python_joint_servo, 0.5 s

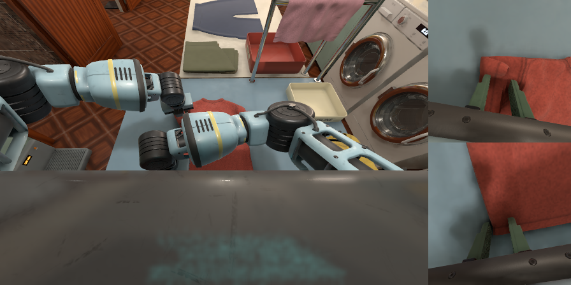R joints 91 -9 -96 96 67 -91 106, 294 130 814, 0 -1 -100, 1 -100 1, 29. L joints 110 27 -110 94 63 -67 91, 566 144 818, 33 8 -94, 26 -97 1, 32. Torso joints 429. Base. Head 0 63. Camera 164 0 1318, 45 0 -89, 0 -100 0
right.servo_j([1.586, -0.154, -1.675, 1.679, 1.172, -1.584, 1.846])
right.gripper.move(0.029)
left.servo_j([1.920, 0.478, -1.922, 1.637, 1.099, -1.168, 1.592])
left.gripper.move(0.032)
torso.move(0.429)
base.move(0.000, 0.000, 0.000)
head.move(-0.001, 1.101)

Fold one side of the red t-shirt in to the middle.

right.servo_j([1.585, -0.139, -1.680, 1.693, 1.168, -1.582, 1.846])
right.gripper.move(0.018)
left.servo_j([1.920, 0.492, -1.922, 1.647, 1.096, -1.164, 1.591])
left.gripper.move(0.019)
